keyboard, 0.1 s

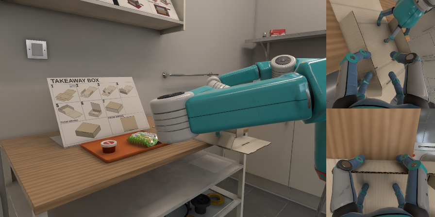R 256 254 1002, 11 99 10, -3 10 -99, 90, tips 0 -52 123, 51 0 123, 0 52 123, -51 0 123. L 223 200 828, 22 66 72, 21 -75 63, 61, tips 0 37 123, 37 0 123, 0 -38 122, -37 0 123. Base. Camera 275, 0 16 99, 100 0 0

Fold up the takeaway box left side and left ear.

R> x3 thumb 0 0 -1 L> d5 f5 w4 i1 q2 x13 middle 0 1 0
